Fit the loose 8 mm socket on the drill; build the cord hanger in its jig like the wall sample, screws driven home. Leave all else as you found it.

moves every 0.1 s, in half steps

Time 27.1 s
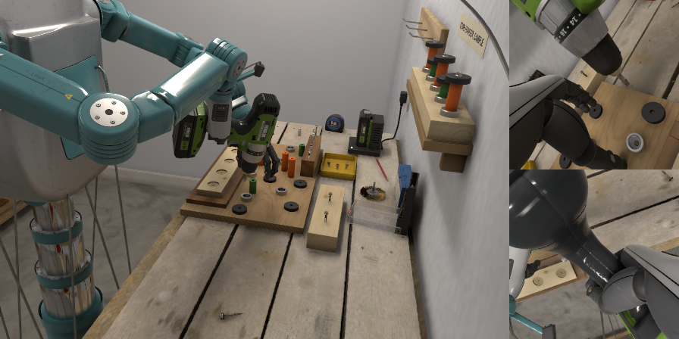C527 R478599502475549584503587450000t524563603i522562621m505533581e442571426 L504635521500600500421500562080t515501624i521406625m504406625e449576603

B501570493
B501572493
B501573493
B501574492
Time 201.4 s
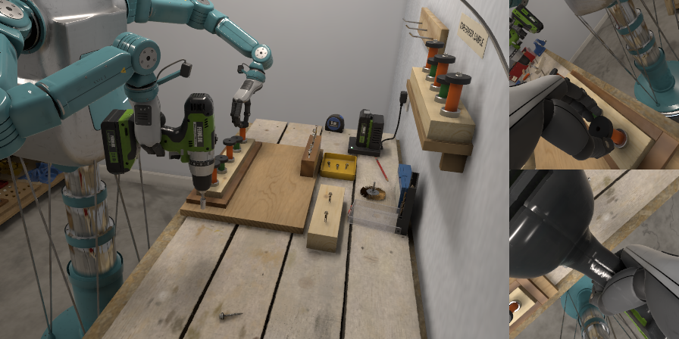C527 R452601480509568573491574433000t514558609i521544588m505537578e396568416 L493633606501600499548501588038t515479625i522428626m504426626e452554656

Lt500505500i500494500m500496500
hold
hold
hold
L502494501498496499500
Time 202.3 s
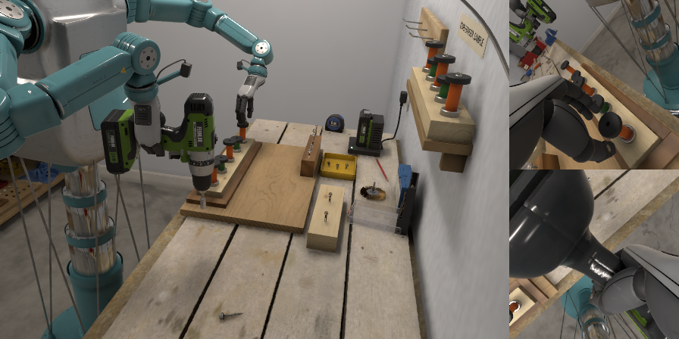C527 R451601480509568573491574433000t514558609i521544588m505537578e396568416 L498629606502600498534501594048t515484624i521422626m504422626e451552657

L587482499498448496500e513494487
L595488501499442494500e516500484
L598490500499440494500e519502480
L598490500499440494500e523500475
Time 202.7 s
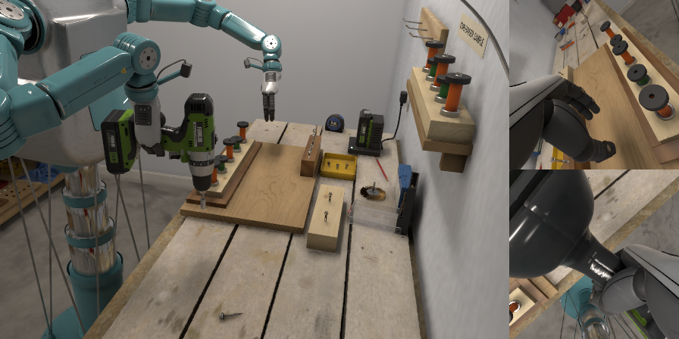C527 R452601480509568573491574433000t514558609i521544588m505537578e396568416 L517626606505600499494501600048t515484624i521422626m504422626e455551653

L599490499498442493500e527500470
L599490499499442492500e531496466
L599490499501440493500
L594488499499444494500
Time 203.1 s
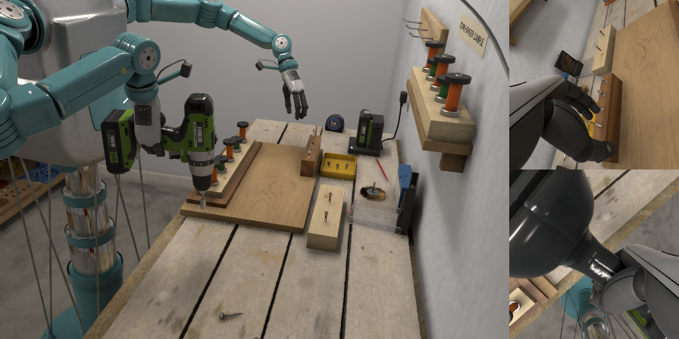C527 R452601480509568573491574433000t514558609i521544588m505537578e396568416 L538623605509600502453502588048t515484624i521422626m504422626e462551646

L584490499499450494500
L565494499499460494500
L544496500501472496500
L526498500500484497500
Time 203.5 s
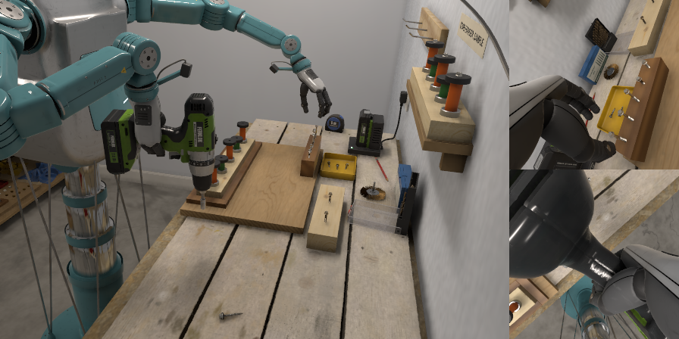C527 R452601480509568573491574433000t514558609i521544588m505537578e396568416 L553622605511599504430505571048t515484624i521422626m504422626e467551637

hold
L502500501501498498500
hold
hold
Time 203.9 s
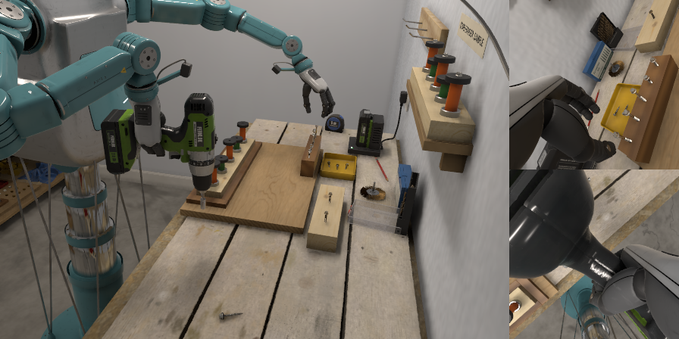C527 R452601480509568573491574433000t514558609i521544588m505537578e396568416 L554622605511599505428505569048t515484624i521422626m504422626e468551636

L499508502t500497500i500503500m500503500
L500516503t500491500i500509500m500509500
L500530503t500488500i500512500m500512500
L500542503t500498500i500502500m500501500
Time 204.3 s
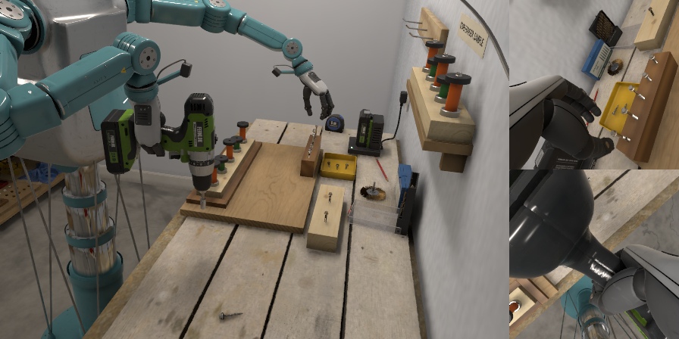C527 R452601480509568573491574433000t514558609i521544588m505537578e396568416 L555624605511599505428505569037t515479625i521427626m504428626e468553635

L502546501t500493499i500505499m500502499
L500546500t500497500i500504500m500504500
L499536502t500496500m500505500
L499522502t500499500i500501500m500501500
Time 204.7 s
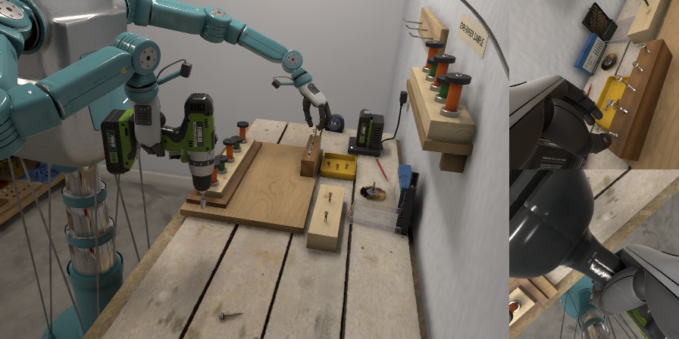C527 R452601480509568573491574433000t514558609i521544588m505537578e396568416 L555634605511599505428505569024t515473624i521434625m504433625e469560631

L500508503t500492498i500505499m500502499
Lt500499500i501500500m500501500
hold
Li500498500
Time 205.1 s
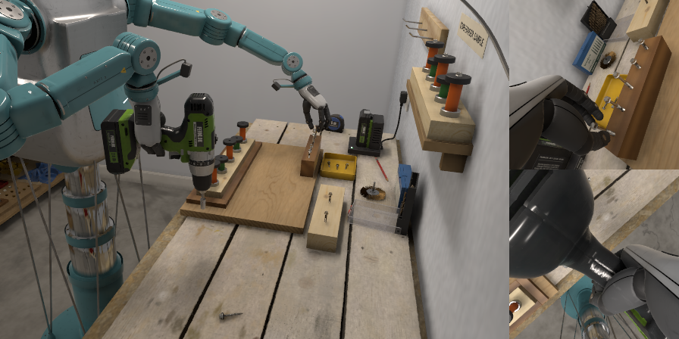C527 R452601480509568573491574433000t514558609i521544588m505537578e396568416 L555636605511599505428505569018t515469624i521436625m504435625e469561630

L499500502
Lt500496500i500505500m500505500
Lt500495500i500504500
Lt500495500i500504500m500505500
Lt500496500i500505500m500505500
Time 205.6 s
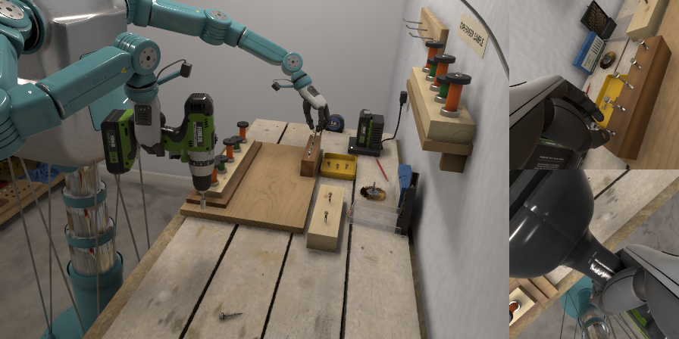C527 R452601480509568573491574433000t514558609i521544588m505537578e396568416 L555636605511599505428505569012t515467624i521439625m504440625e469561630

Lt500496500m500505500
Lt500496500i500505500m500505500
Lt500496500i500505500m500506500
Lt500496500i500505500m500505500
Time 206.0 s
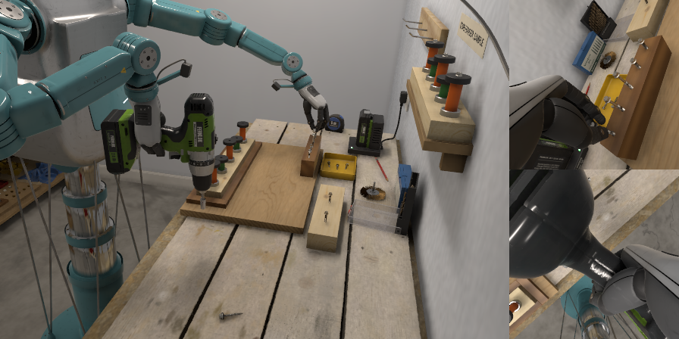C527 R452601480509568573491574433000t514559609i521544588m505537578e396568416 L555636605511599505428505569002t515462624i521445626m504446626e469561630

Lt500495500i500505500
Lt500499499i500502499m500501499
L500494500
L500488500t500500499
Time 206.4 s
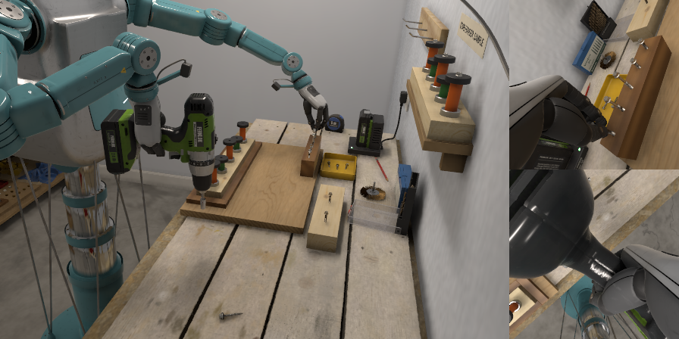C527 R452601480509568573491574433000t514559609i521544588m505537578e396568416 L555635605511599505428505569000t516460624i521449625m504448625e469561630

L499476502e500476510
L497462500e500466516
L499446502e499460520
L499434502e497456523
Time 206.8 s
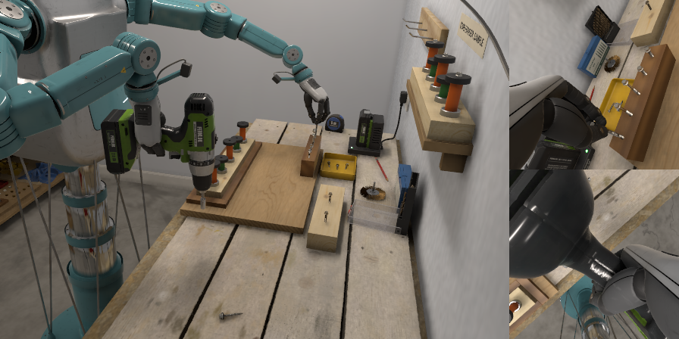C527 R452601480509568573491574433000t514559609i521544588m505537578e396568416 L555630605511599505428505569000t516461624i521448625m504448625e468555633

L489426501499514502500e491458526
L472424503499538502500e486470530
L448438504500554500500e477480541
L419462504500562500500e467490553
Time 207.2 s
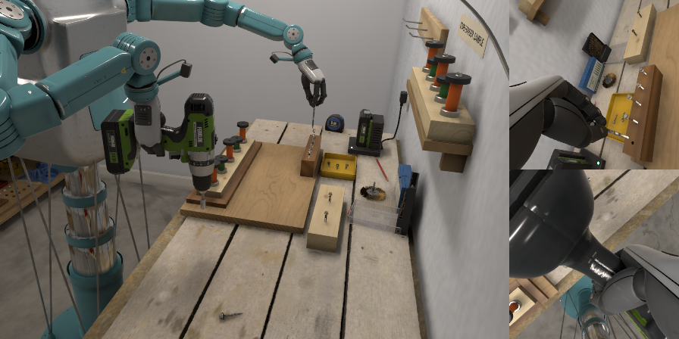C527 R452601480509568573491574433000t514559609i521544588m505537578e396568416 L551615605512599503440505580000t516461624i521448625m504448625e466548640

L402480502499564502500e460492555
L395490504499564502500e461496551
L397492503499564502500e466496542
L397494503499564502500e468498536
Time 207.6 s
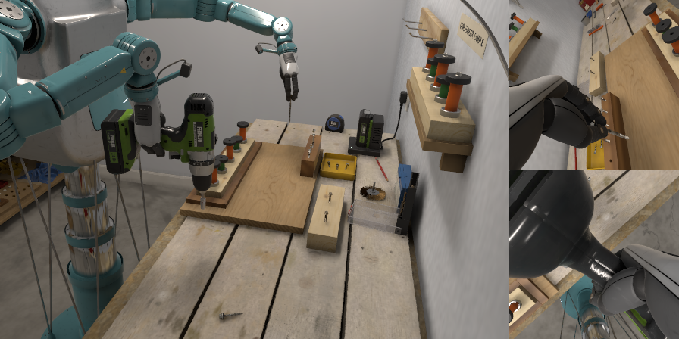C527 R452601480509568573491574433000t514559609i521544588m505537578e396568416 L529610606512599497487505599000t516461624i521448625m504448625e457547651

L397494503499562502500e468498533
L397494503499562502500e471498528
L404494504499558502500e477494522
L415494503499552502500e480496518
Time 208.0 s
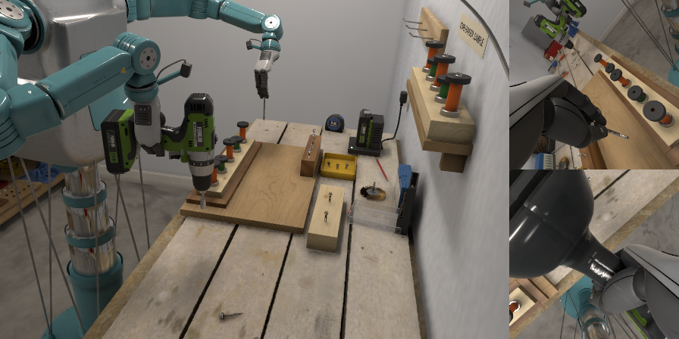C527 R452601480509568573491574433000t514559609i521544588m505537578e396568416 L510609606510599492526505596000t516461624i521448625m504448625e451546658

L429496501502544501500
L439498502502536501500
L455496502499528502500
L467498502499520502500
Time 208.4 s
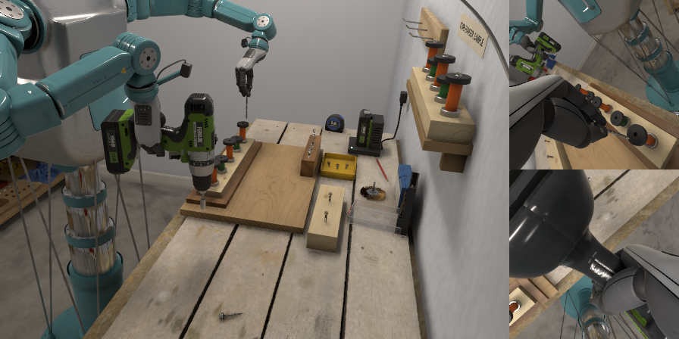C527 R452601480509568573491574433000t514559609i521544588m505537578e396568416 L496608606507599490553505585000t516461624i521448625m504448625e448546661

L482500500500512500500
L493500502
hold
hold
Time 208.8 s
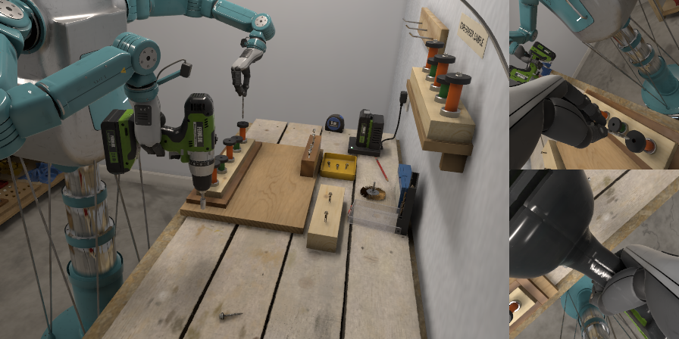C527 R452601480509568573491574433000t514559609i521544588m505537578e396568416 L493608606506599489559505580000t516461624i521448625m504448625e447546661

hold
L499506502500500503500
L500514503
L500516503
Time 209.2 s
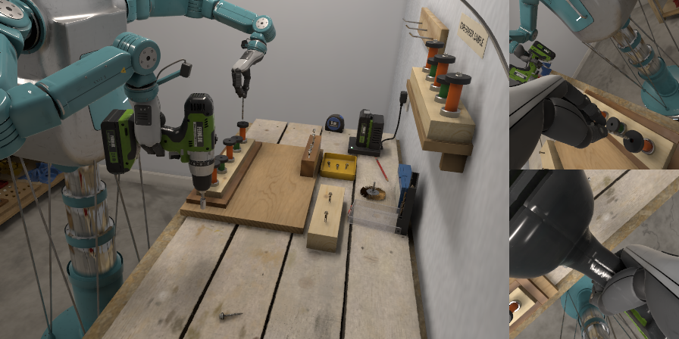C527 R452601480509568573491574433000t514559609i521544588m505537578e396568416 L493610606505599490559505581000t516461624i521448625m504448625e448546660

L499512502
L500510500
L500512500
L499514502
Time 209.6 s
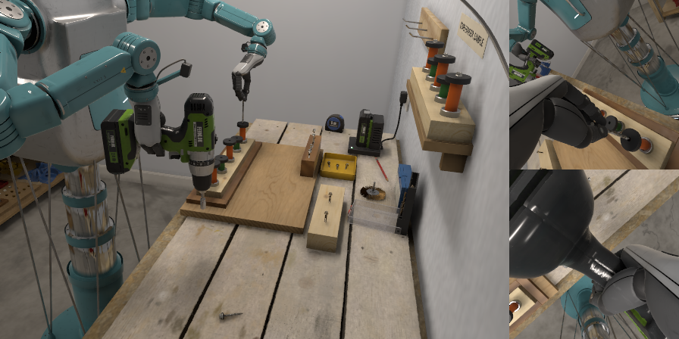C527 R452601480509568573491574433000t514559609i521544588m505537578e396568416 L494612606505599490559505580000t516461624i521448625m504448625e448547660

L499512502
L499508502
hold
hold
hold
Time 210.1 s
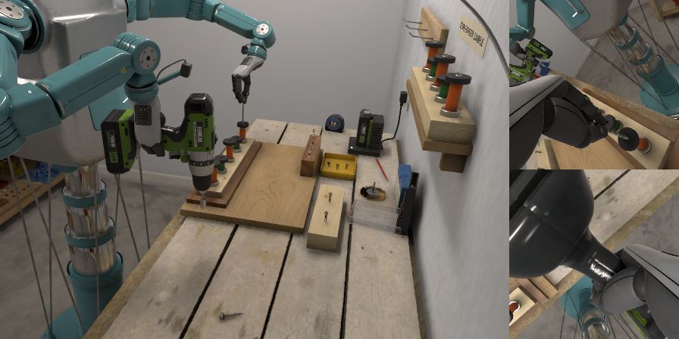C527 R452601480509568573491574433000t514559609i521544588m505537578e396568416 L493614606505599490559505580000t516461624i521448625m504448625e449548660

L499518502
L497538503
L497550503
L499548502
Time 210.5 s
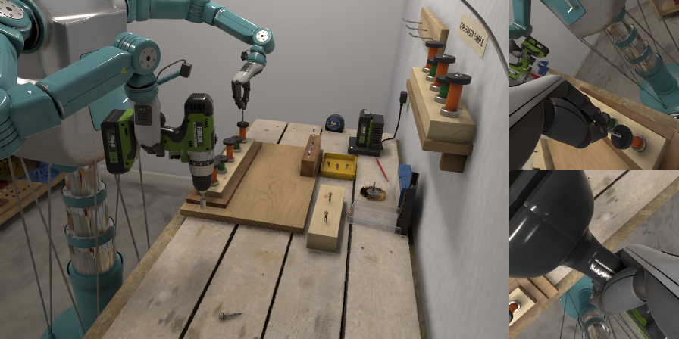C527 R452601480509568573491574433000t514559609i521544588m505537578e396568416 L493620607505599490559505580000t516461624i521448625m504448625e449550659

L500548500
L499546502e512510489
L499532502
L499514502
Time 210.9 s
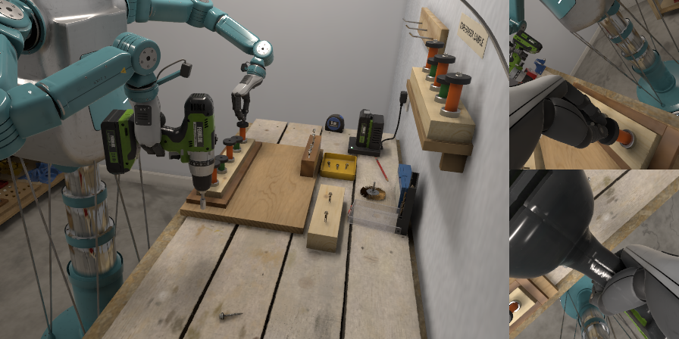C527 R452601480509568573491574433000t514559609i521544588m505537578e396568416 L493629607505599490559506580000t516461624i521448625m504448625e452552657

L499504502
L499502502
hold
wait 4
L496500502
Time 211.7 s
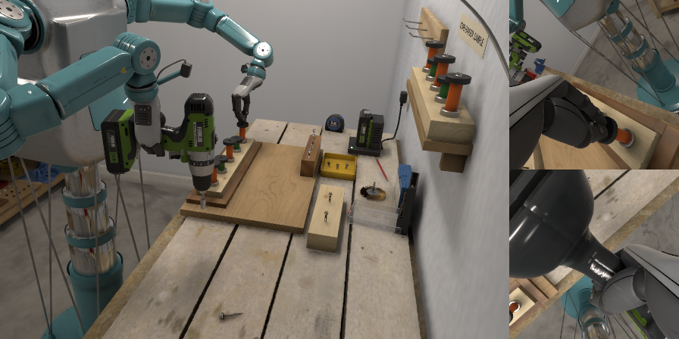C527 R452601480509568573491574433000t514559609i521544588m505537578e396568416 L494630606505599490559505580000t515461624i521448625m504448625e452553656

hold
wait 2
Lt499500500i500499500m500499500
Lt500504501i500494501m500495501
Lt500509501i500489501m500489501
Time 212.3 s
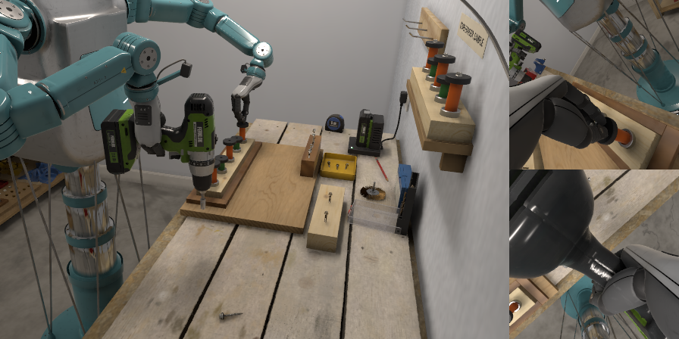C527 R452601480509568573491574433000t514559609i521544588m505537578e396568416 L493630606505599490559505580003t515462624i521445625m504445626e452553657

Lt500510500i500489500m500489500
hold
hold
hold
hold
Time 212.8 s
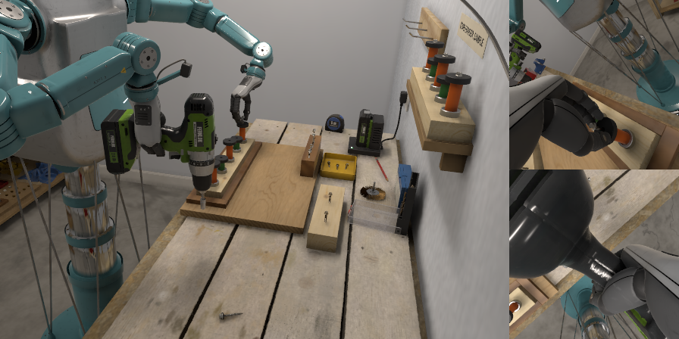C527 R452601480509568573491574433000t514559609i521544588m505537578e396568416 L493630606505599490559505580020t515471624i521436625m504436625e452553657

L499492502500496500500
L499480502500490500500
L504460498500480500500
L512440495500468500500
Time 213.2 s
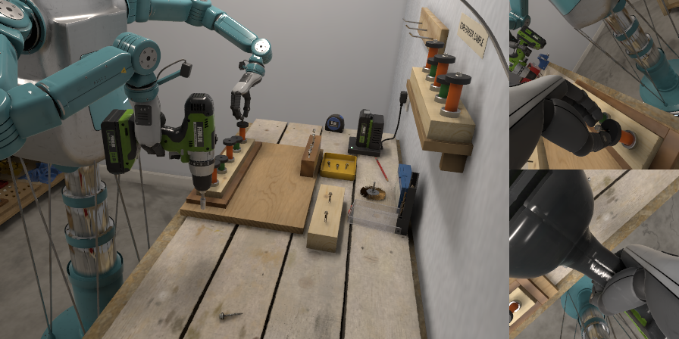C527 R452601480509568573491574433000t514559609i521544588m505537578e396568416 L494626606506599490553505585020t515471624i521435625m504435625e449551659

L534440487500460500500
L566458477500452500500
L590482466500448500500
L599500462498448499500e545500462
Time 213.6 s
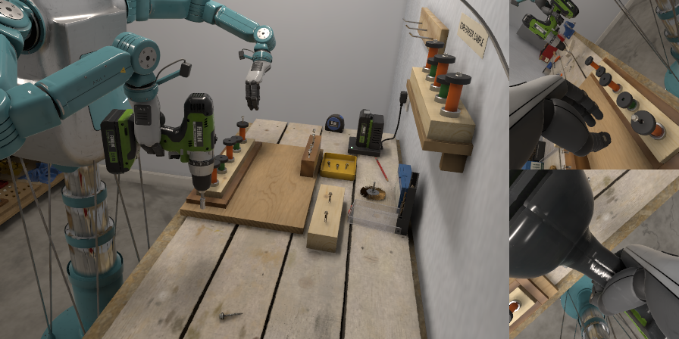C527 R451601480509568573491574433000t514559609i521544588m505537578e396568416 L506617602508599493522505597021t515471624i521435625m504435625e451549658

L599510462500448497500
L599512462501448498500
L599512462501448498500
L600512460500448497500
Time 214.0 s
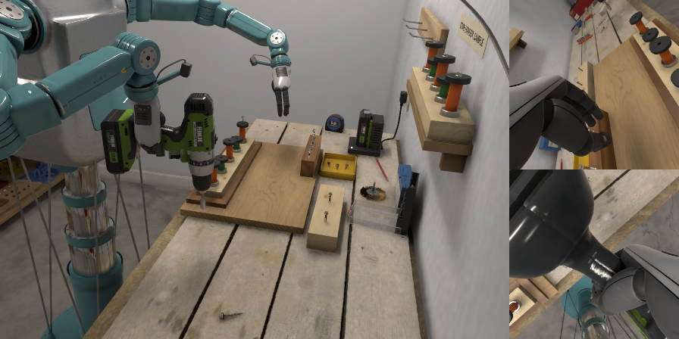C527 R451601480509568573491574433000t514559609i521544588m505537578e396568416 L527619594510599497485505599021t515471624i521435625m504435625e460550648

L596512462500450497500e546502434
L586512467500454497500
L570508475501462498500
L548506483501474498500
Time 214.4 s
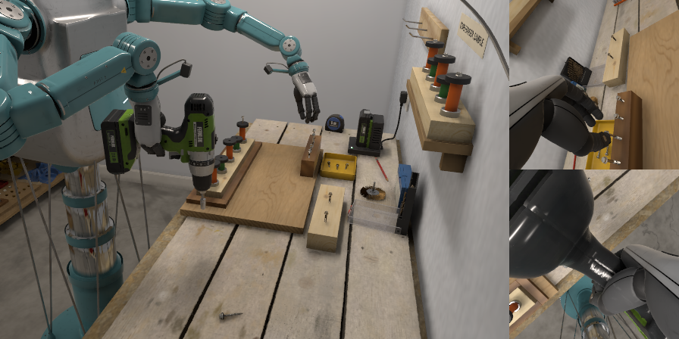C527 R452601480509568573491574433000t514559609i521544588m505537578e396568416 L544621587511599500456505590021t515471624i521435625m504435625e469551634

L528504492501486498500
L510504498500494497500
hold
hold
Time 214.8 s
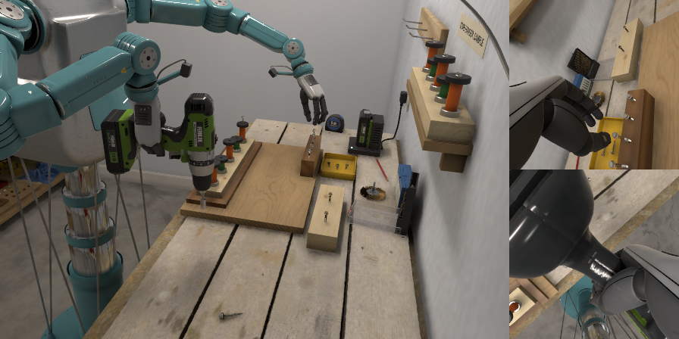C527 R452601480509568573491574433000t514559609i521544588m505537578e396568416 L549622585512599501448505585021t515471624i521435625m504435625e470552631

hold
L500506503
L502516501
L502530501
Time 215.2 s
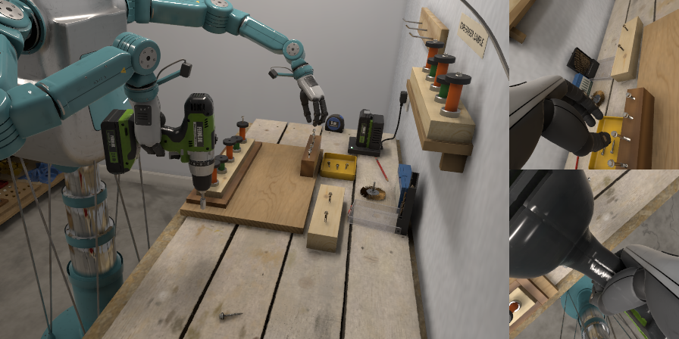C527 R452601480509568573491574433000t514559609i521544588m505537578e396568416 L549624585512599501448505585021t515471624i521435625m504435625e470553630

L503540500
L503546500
L502544501
L502534501
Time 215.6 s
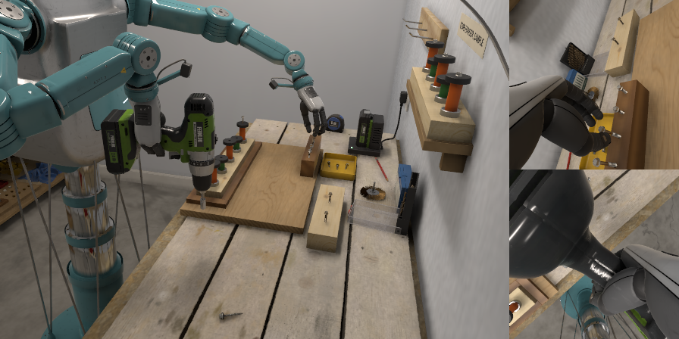C527 R452601480509568573491574433000t514559609i521544588m505537578e396568416 L550633585512599501448505585021t515471624i521435625m504435625e471560626

L500522503
L500510500
hold
hold
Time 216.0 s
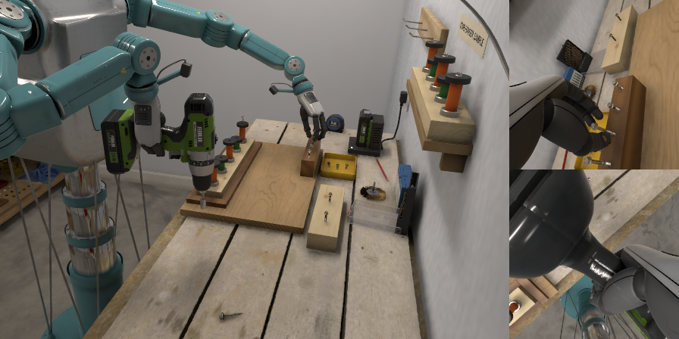C527 R452601480509568573491574433000t514559609i521544588m505537578e396568416 L550636585512599501448505585021t515471624i521435625m504435625e471562624

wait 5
Lt500496500i500504500m500505500
hold
Lt500496500i500504500m500505500
Lt500496500i500504500m500505500
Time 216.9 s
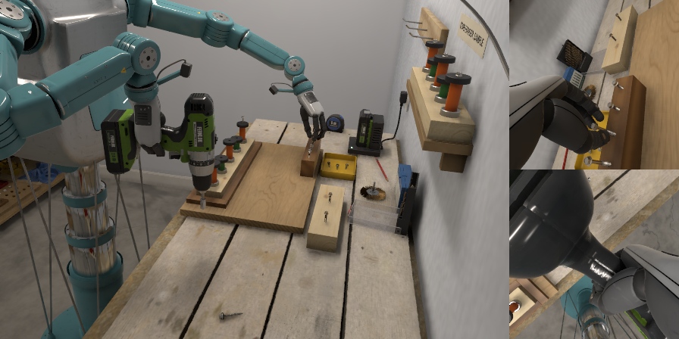C527 R452601480509568573491574433000t514559609i521544588m505537578e396568416 L550636585512599501448505585013t515467624i521439625m504440625e471562625

Li500504500m500505500
Lt500497500i500504500m500505500
Lt500496500i500504500m500506500
Li500504500
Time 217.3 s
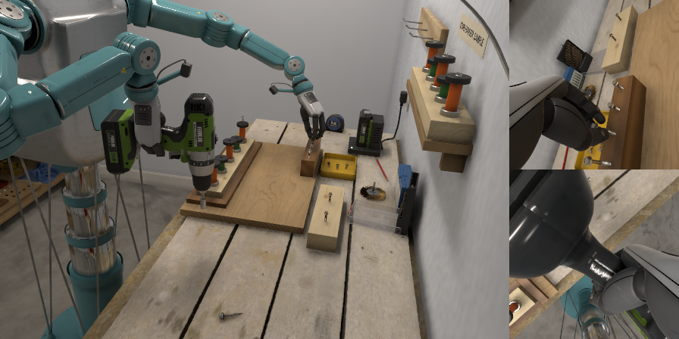C527 R452601480509568573491574433000t514559609i521544588m505537578e396568416 L550636585512599501448505585003t515464624i521444625m504446626e471562625

Lt500496500i500505500
Lt500496500i500505500
Lt500499500i500502500
Li500499499m500501499
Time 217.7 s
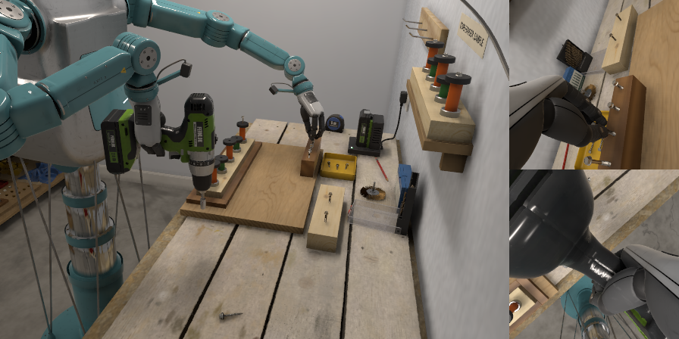C527 R452601480509568573491574433000t514559609i521544588m505537578e396568416 L550636585512599501448505585000t516461625i522448626m504449626e471562625

L500494500
L499486502t500498500i500501500m500503500
L499474502
L499462502e503466513
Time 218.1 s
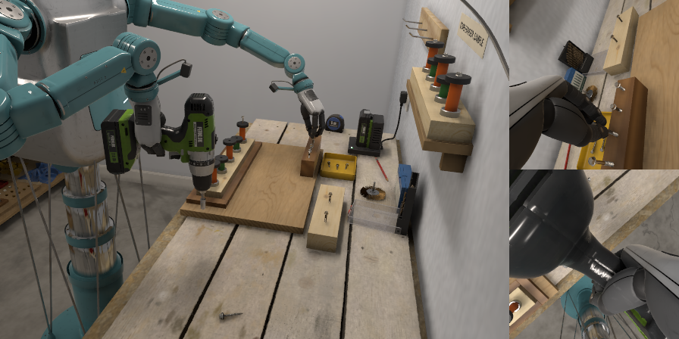C527 R452601480509568573491574433000t514559609i521544588m505537578e396568416 L550633585512599501448505585000t516461625i522448626m504450626e471560626

L500446500
L499432502m500501499
L480432496502510501500
L451442488500524500500
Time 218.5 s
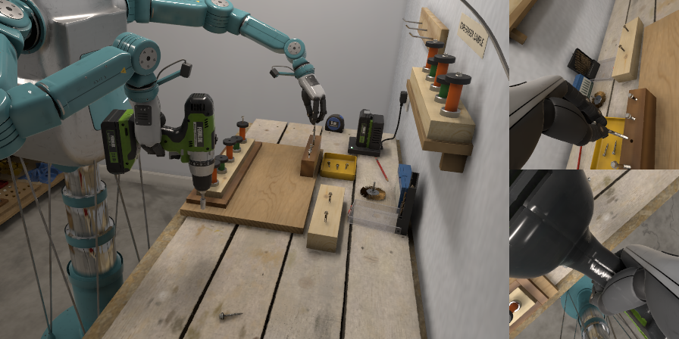C527 R452601480509568573491574433000t514559609i521544588m505537578e396568416 L549620585512599501450505587000t516461625i522448626m504451626e470551631

L420460481500536500500
L404474478500540500500
L397484475499540502500e475482547
L395486473499540502500e474482541
